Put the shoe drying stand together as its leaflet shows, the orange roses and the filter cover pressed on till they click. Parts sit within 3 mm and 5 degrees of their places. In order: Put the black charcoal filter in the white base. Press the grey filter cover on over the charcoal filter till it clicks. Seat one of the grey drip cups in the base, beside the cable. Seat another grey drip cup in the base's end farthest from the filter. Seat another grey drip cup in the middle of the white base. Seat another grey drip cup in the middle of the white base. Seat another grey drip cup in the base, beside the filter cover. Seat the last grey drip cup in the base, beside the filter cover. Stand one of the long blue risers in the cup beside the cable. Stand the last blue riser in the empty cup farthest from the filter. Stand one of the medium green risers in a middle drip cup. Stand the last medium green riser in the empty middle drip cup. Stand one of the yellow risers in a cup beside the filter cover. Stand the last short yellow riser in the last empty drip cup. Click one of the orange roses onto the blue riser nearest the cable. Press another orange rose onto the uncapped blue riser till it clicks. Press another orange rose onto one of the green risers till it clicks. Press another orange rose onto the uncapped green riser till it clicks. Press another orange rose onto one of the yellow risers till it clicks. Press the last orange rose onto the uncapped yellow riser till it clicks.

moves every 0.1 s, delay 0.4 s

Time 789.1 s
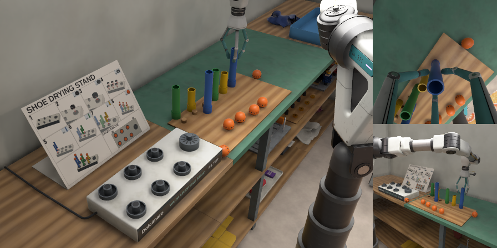C535 R551691645499600500585501448031t500480699i520512699m481511699e626591600

Rt500514495m518490493
Rt500513496i485491494m517491494
Rt500512497
Ri485490495
hold
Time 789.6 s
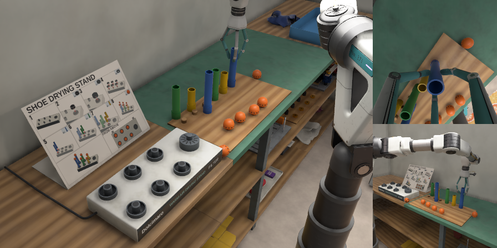C535 R551691645499600500585501448027t500482698i518511699m482510699e626591600

hold
R501487498e499504501
R501473497
R504459492
R509455485
R517462470t500513496i483489493m519489493
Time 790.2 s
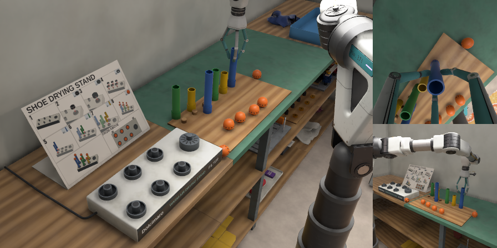C535 R551691645499600500585501448027t500482699i518511699m483510699e626591600

R522474456t500515495i480487492m521487492e532487488
R518485443499499500500t500517494i478486491m524486491e530490488
R509491436e521493491
R494493434m523487491e507494496
R482494433499500499500e493497502
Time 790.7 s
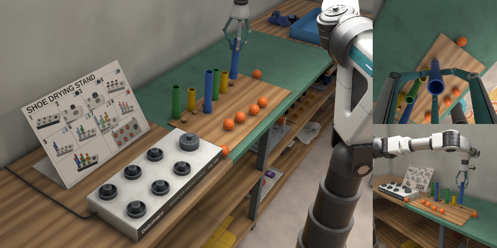C535 R554676639499600500585501448027t500482699i518511699m483510699e635585596

R473494434e481501507
R467494435
R464494437
R462494438
R461493439
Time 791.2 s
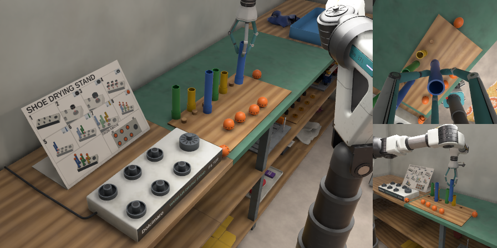C535 R554672614499600500586501448026t500482698i518511699m483510699e640583594

R459493440
R459493441e447520512
R459494441e442526510
R458493441e438527507
R458493441e434528503
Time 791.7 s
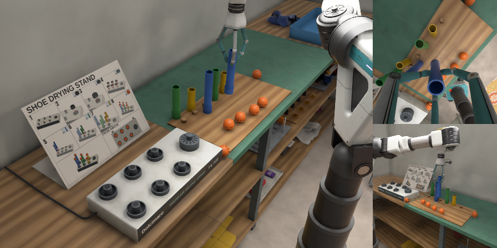C535 R538670589500600500586500448026t500482698i518511699m483510699e624585599

R459493441
R459493441i477486491m523486491
R459493441
R459493441
R459493441
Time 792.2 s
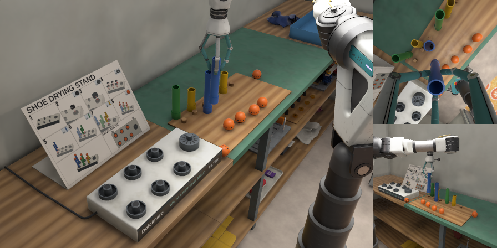C535 R521667566500600500586500448026t500482698i518511699m483510699e598596603

R459493441
R460493441500499500500
R460493441
R460493442e440510460
R460493441e443501457
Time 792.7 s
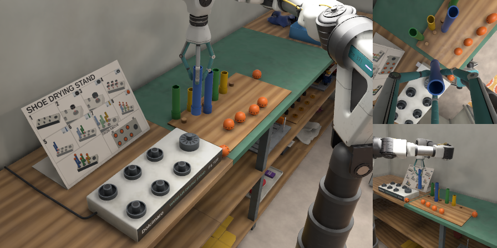C535 R503664542500600499586500448026t500482698i518511699m483510699e568609596

R459493442e448494457
R459493441e451486455
R459493442e455483454
R460492442e458485451
R460492442e461488448
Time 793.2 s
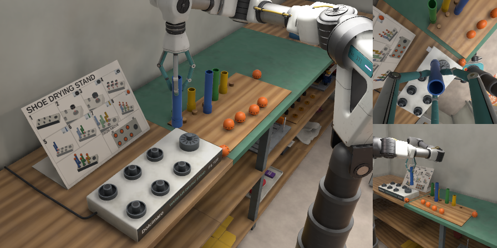C535 R485661519501600499586499449026t500482698i518511699m483510699e541613579

R459493442
R459493442
R459494442
R460493442t500516495i476487490m523485491
R460493442
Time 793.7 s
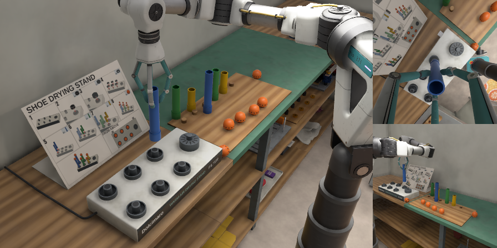C535 R467658496501600499586499449026t500482698i518511699m483510699e522607558

R460496442
R461502444
R467517452i479485491m525487490
R474530463
R485538478
